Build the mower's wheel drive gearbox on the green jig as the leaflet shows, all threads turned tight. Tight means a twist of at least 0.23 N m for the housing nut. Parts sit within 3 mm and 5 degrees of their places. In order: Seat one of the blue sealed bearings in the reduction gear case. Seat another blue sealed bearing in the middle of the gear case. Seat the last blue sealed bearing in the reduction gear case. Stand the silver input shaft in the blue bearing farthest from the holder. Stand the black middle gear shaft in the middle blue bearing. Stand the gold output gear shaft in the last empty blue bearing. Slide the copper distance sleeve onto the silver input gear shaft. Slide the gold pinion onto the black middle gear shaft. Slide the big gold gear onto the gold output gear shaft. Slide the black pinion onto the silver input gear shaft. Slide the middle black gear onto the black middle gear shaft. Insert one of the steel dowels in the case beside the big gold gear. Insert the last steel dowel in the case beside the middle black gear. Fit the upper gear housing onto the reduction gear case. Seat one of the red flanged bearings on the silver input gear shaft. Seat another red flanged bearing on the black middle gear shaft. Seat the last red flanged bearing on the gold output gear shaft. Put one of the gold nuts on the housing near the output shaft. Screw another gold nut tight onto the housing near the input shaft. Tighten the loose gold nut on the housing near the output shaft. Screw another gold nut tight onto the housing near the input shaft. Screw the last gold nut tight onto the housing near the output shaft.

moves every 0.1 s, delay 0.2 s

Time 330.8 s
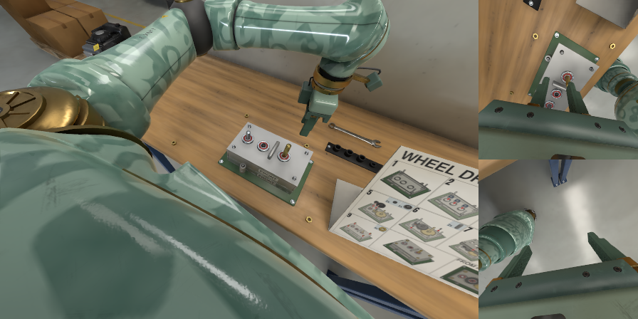C560 R608607160500600500576501435110e596481172 L546588325500600499471499404035e476537347 E540560

L535553527
L533554525
L526552520501501499500
L519547514
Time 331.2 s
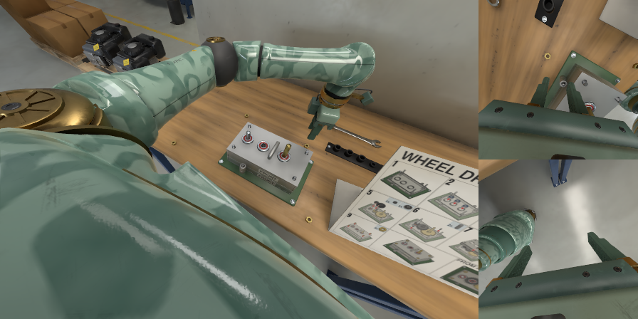C560 R608607160500600500576501435110e596481172 L560608336499600499471499404035e487551340 E540560

L511534508
L505522504
L501511501
hold
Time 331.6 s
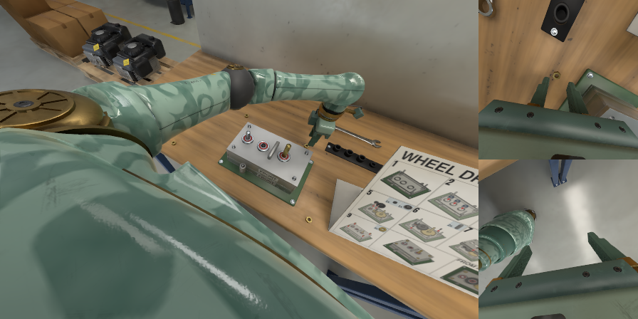C560 R608607160500600500576501435110e596481172 L567625342499600500470499404035e497561332 E540560

L499501500
hold
hold
hold
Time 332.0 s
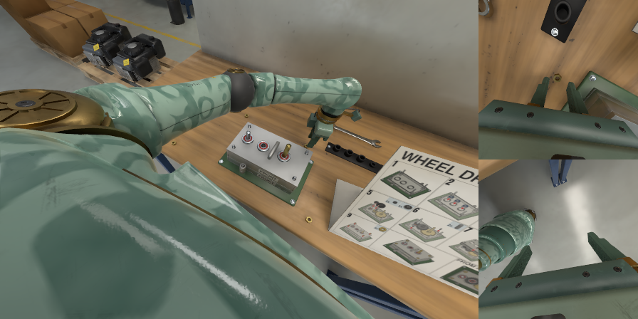C560 R608607160500600500576501435110e596481172 L567627342500600500470500405035e497562331 E540560

L500504500500502500500
L500509501500505500500
L499515501500508500500
L499518501500510500500
L500515500500507499500
